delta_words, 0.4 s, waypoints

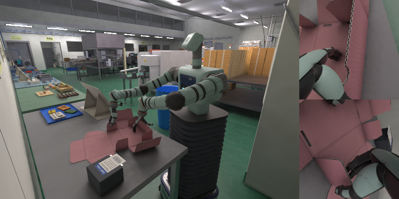R -280 481 932, -45 89 -5, 45 17 -87, 26, tips 13 20 105, 18 59 105, 3 58 106. L -42 511 900, 45 89 -11, 87 -46 -19, 81, tips 13 31 88, 18 -110 90, 3 -109 92. Base. Camera 545, 0 31 95, 100 1 0

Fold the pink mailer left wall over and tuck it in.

R left 2 down 6 near 2 tipaway 0 open 1t500500500i500500500m500501500 L right 4 down 7 near 1 tipright 2t498500501i500499499m501499502 B500500499
